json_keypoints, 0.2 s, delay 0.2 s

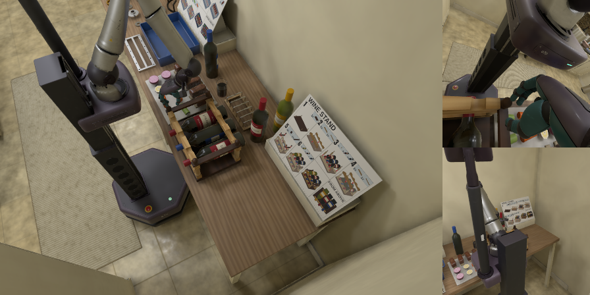R 274 -91 215, 0 0 -100, -87 49 -1, 31, tips 15 23 124, 24 70 126, 6 70 125, -10 40 66, -22 39 59. Base. Camera 133 -928 1255, 20 44 -87, 90 -44 -2
{"arm": {"points": [273.5, -90.3, 335.5, 296.5, -103.3, 215.6, 251.8, -78.1, 215.3], "thumb": [14.8, 23.4, 124.5], "index": [24.1, 69.9, 125.6], "middle": [6.4, 69.6, 125.1], "ring": [-9.9, 40.1, 66.2], "little": [-21.6, 38.8, 59.3]}, "base": [0.0, 0.0, 0.000]}

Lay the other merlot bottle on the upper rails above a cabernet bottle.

{"arm": {"points": [273.0, -90.1, 340.6, 296.0, -103.2, 220.8, 251.6, -78.0, 220.4], "thumb": [14.6, 23.6, 124.4], "index": [23.3, 69.4, 125.5], "middle": [6.4, 69.7, 125.1], "ring": [-9.9, 40.5, 65.6], "little": [-20.9, 38.6, 58.5]}, "base": [-0.1, -0.1, 0.000]}
